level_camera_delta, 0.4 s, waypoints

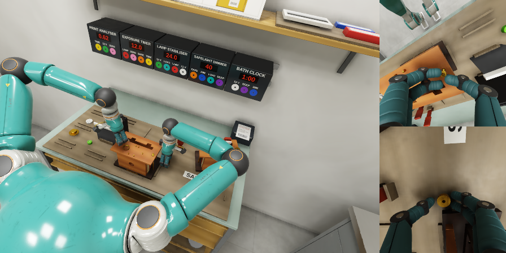R -4 795 593, 0 100 1, -33 1 -95, 31, tips 0 -25 146, 12 24 146, -12 24 147. L -223 679 595, 11 99 2, -62 5 78, 3, tips 0 12 130, 12 -10 131, -12 -6 129. Base. Camera 823, 9 68 73, 99 -13 0

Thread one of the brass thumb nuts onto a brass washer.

R500500500500500500501t500500500i500500500m500499499 L500504500500500500497t500497498i500505497m500500500
